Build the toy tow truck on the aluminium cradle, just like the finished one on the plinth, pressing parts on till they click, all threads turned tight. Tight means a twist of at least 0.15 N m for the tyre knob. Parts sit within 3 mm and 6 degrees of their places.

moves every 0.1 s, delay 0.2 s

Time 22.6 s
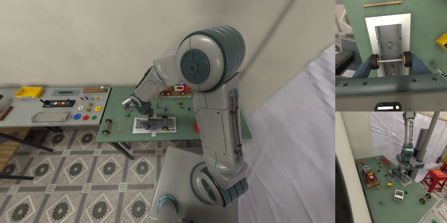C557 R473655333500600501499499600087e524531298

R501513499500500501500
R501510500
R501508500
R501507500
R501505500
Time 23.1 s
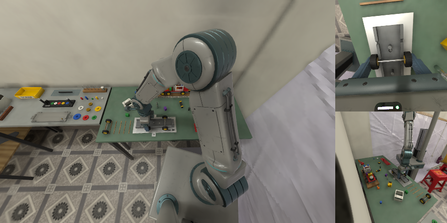C557 R473660333500600500499500600087e522533301

hold
hold
hold
R501501499500500500517
hold
hold
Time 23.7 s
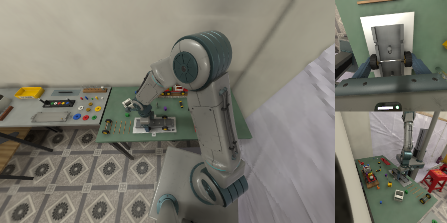C557 R473662333499600501499499600087e521534302

R501500500
R495499500
R483496499
R467493497
R451489496
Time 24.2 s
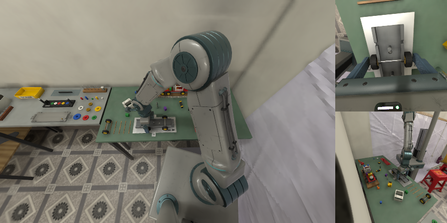C557 R472662333500600501499499600104e521534302

R442487495
R439486495
R439486495
R439486495
R440489495
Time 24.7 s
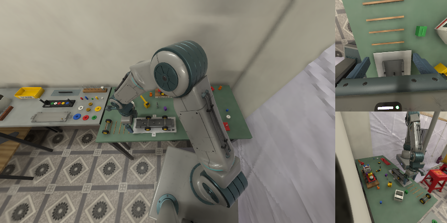C557 R447656332500600500499500600104e509539301

R441492495
R449498496
R461504497
R476509498
R489510499
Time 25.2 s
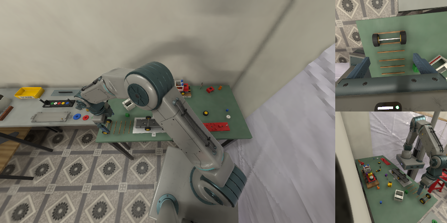C557 R416651330500600500499500600104e493551301

R496509499
hold
hold
R502500500
hold
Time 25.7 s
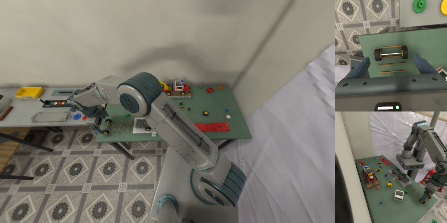C557 R409655329500600500499500600104e487558301

hold
R502511500
R502521500
R502524500
R501518500
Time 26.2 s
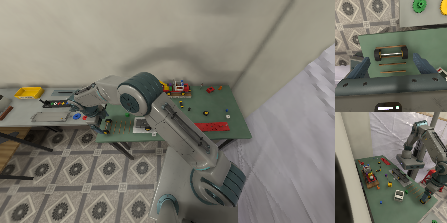C557 R409656330499600501499499600104e487558302

R502512499
R501508499500500500460
R501503500500500500460
R501501500500500500460
R502500500500500500490
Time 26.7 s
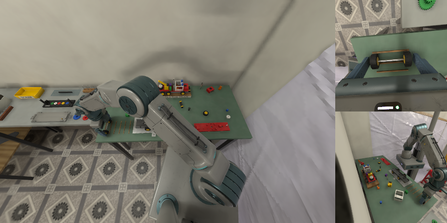C557 R409665330500600500499500600104e485562303

R502498499500500500490
R502491499500500500490
R505482500
R517476501
R532475502
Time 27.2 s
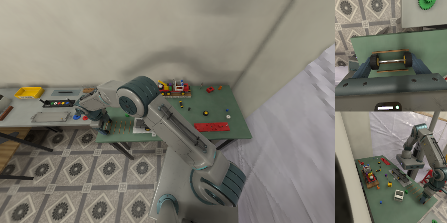C557 R409664329500600500499500600087e485562303

R548477503
R560481504
R567485504
R568489505
R567495505
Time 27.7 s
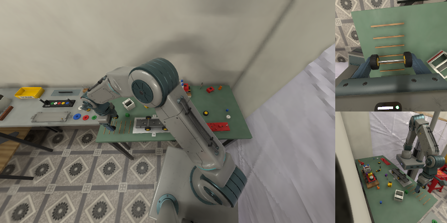C557 R427652331500600501499499600087e499546301

R562500504
R547506503
R530511502
R515514501e492507505
R507514500
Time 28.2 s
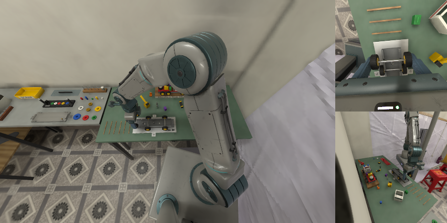C557 R456650333500600500499500600087e518533298

R502509499
hold
hold
hold
R501502500
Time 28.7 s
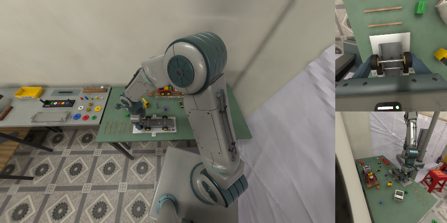C557 R462655333500600500499500600087e518533299

R501504500
R501509500
R501513500
R501514499
R501510499
R501508500
